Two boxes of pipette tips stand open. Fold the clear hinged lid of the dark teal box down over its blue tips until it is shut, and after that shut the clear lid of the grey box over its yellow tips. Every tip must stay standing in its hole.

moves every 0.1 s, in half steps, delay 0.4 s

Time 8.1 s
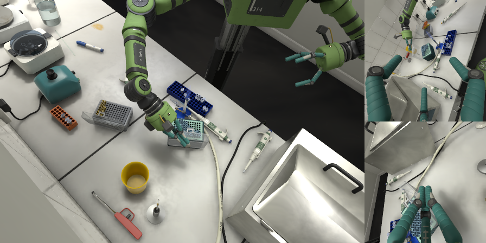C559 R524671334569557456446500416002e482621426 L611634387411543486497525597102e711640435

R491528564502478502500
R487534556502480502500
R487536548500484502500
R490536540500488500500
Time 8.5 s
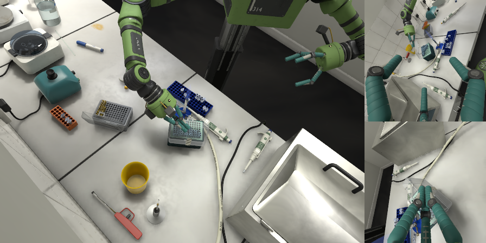C559 R525670346572559463455500411002e477619434 L611634387411543486497525597102e711640435

R494534534500492500500
R496530526502494500500
R498528520
R500524512
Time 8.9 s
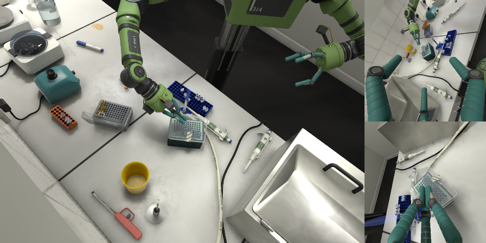C559 R523676357575560473466500406002e476619438 L611634387411543486497525597102e711640435

R502524508
R502520502
R500516502
R500512500
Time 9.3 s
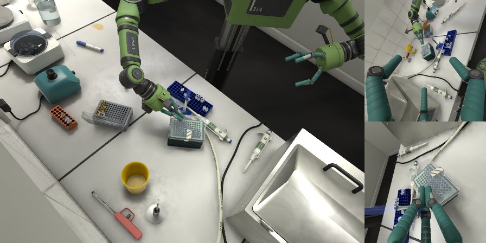C559 R522681362576560476470500405002e475620440 L611634387411543486497525597102e711640435

hold
hold
R492486498500502502500
R484470498500506504500
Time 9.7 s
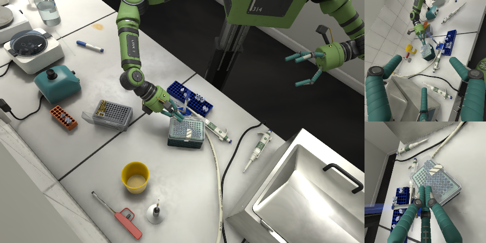C559 R522685363576560476470500405002e476621440 L611634387411543486497525597102e711640435

R474454494498514510500
R468454496498522514500
R462454492498532518500
R456456491500538522500
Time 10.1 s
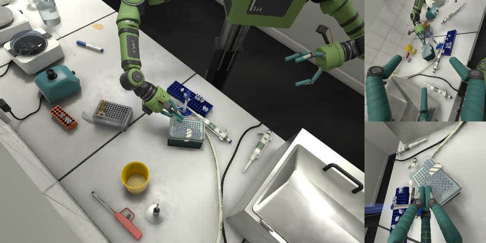C559 R522685363576560476470500405002e476621440 L611634387411543486496525597102e711640435

R454460487500540524500
R452466485500540524500
R452472485500538524500
R450476483500540524500
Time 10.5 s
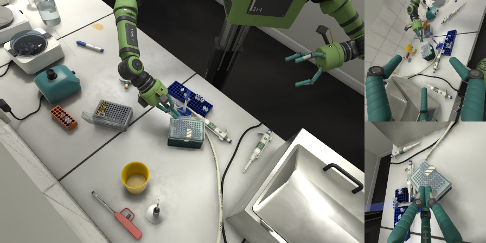C559 R516678362568565467459497409002e473615446 L611634387411543486497525597102e711640435

R448480485500540524500
R448482483500540524500
R448486483500540524500
R448490483500540524500
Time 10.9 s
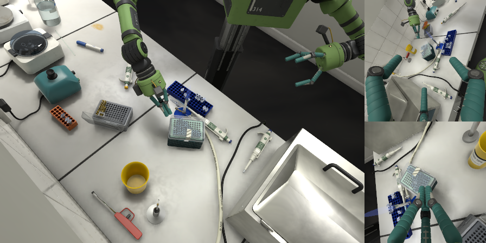C559 R508671360548574453439489421002e471610453 L611634387411543486497525597102e711640435

R446492483500540524500
R446492481498540524500
R446494481498542524500
R446496483498542524500
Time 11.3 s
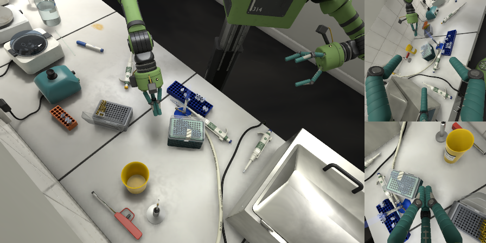C559 R499668357524579444425479438002e470608456 L611634387411543486497525597102e711640435

R446500483500542524500
R446502483500540524500
R444506483500540524500
R442508483500540526500e513516452
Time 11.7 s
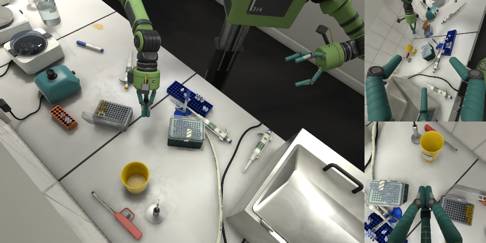C559 R490667354498581441416467458002e471609454 L611634387411543486496525597102e711640435

R442512481500540526500e517516446
R444512481500538524500e519516446
R448514483500534522500e519518452
R454516485500530518500e519518456
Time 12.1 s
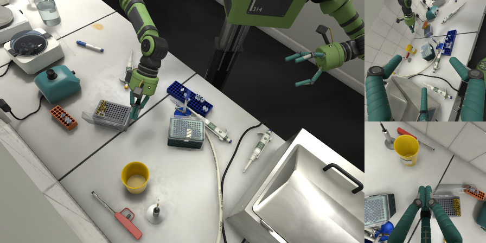C559 R480667351472578444413455479002e472612448 L611634387411543486496525597102e711640435

R462514490500524514500
R472512492500518510500
hold
R494504498500504504500
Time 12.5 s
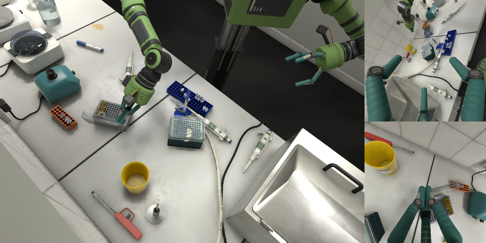C559 R470669348449572453418442499002e475615439 L611634387411543486496525597102e711640435

hold
hold
hold
R486512490
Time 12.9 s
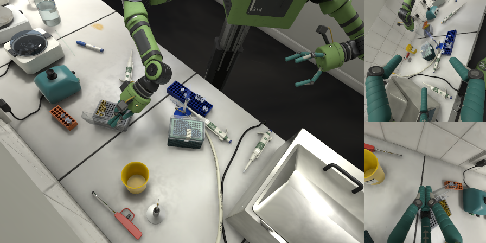C559 R464671346439568460423437509002e477617433 L611634387411543486496525597102e711640435

R472524480
R458538467500500498500
R454546463
R456548471498498498500
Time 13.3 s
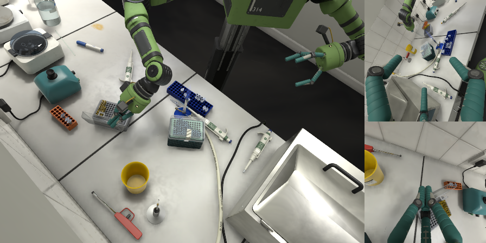C559 R464671346438568460424436509002e478617433 L611634387411543486496525597102e711640435

R464544486
R478528506
R492512522
R502494534
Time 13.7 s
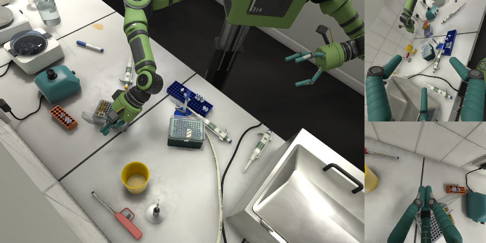C559 R457678340439569461423437509002e480619430 L611634387411543486496525597102e711640435

R506484538
R508478540
R509478542
R511478550502500498500
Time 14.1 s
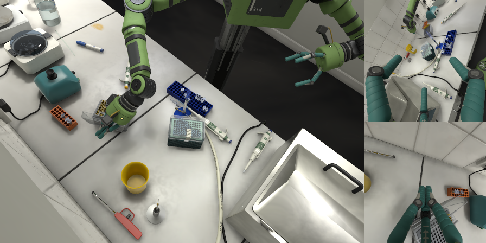C559 R454683341439568459423437509002e480621430 L611634387411543486497525597102e711640435

R511478556
R513482562502500496500
R515490566504502496500
R517502568504500494500
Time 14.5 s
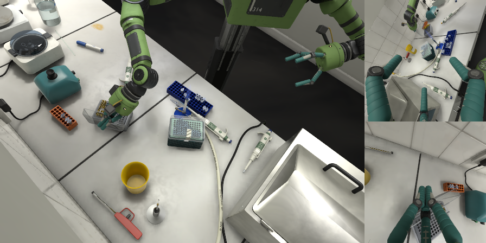C559 R455679349439568459423437509002e476619436 L611634387411543486497525597102e711640435

R519512566504500494500
R521524562504500494500
R525532556504500494500
R525536548504502496500
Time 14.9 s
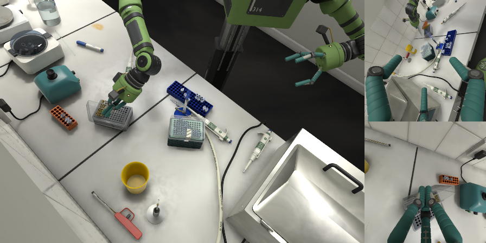C559 R458676360441570460422438508002e473615445 L611634387411543486497525597102e711640435

R524538540504500496500
R520536534
R516536528502500498500
R510530522
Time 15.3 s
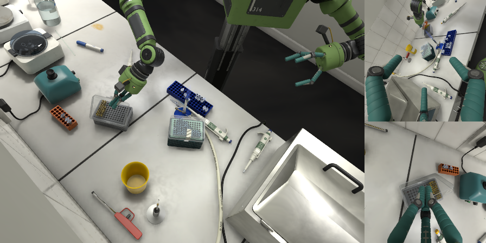C559 R462680371443573462420441507002e471612452 L611634387411543486497525597102e711640435

R506528516
R504526510
R502524506
R500520502
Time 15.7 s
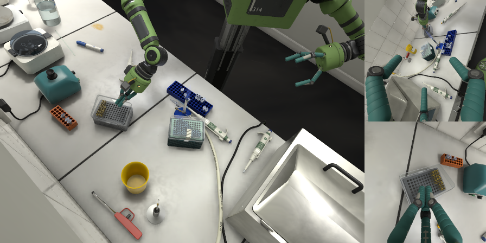C559 R465686377444574463419442506002e471612454 L611634387411543486497525597102e711640435

R500516502
R500510500
hold
R500496500
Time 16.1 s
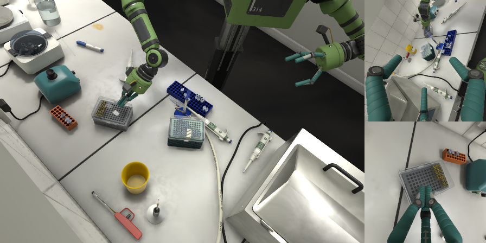C559 R466691379444574463419442506002e471613454 L611634387411543486496525597102e711640435

R500484500
R504464502
R508446506
R516438510
